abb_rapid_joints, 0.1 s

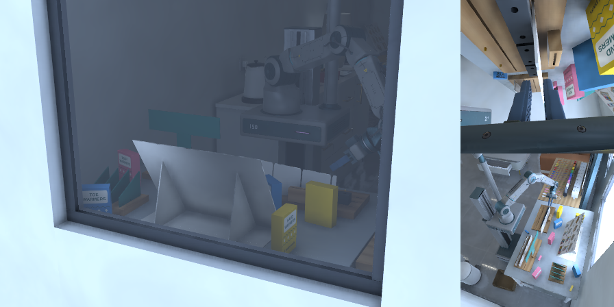R joints -60 63 -9 74 -19 86 -27, 416 341 931, -1 -76 -65, 100 -1 0, 14. Torso joints 612. Base. Camera 2128 885 1507, -84 -45 -29, -47 88 -1
MoveAbsJ [-60.1,62.9,-8.7,74.1,-19.2,85.7,-27.5], vmax, fine, tool0;
g_MoveTo 14.5;
Set_torso [612.1];
Set_base [0.0,0.0,0.0];

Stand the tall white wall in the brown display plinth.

MoveAbsJ [-56.6,55.0,-9.1,84.9,-14.1,82.5,-22.9], vmax, fine, tool0;
g_MoveTo 24.5;
Set_base [0.1,0.0,0.0];
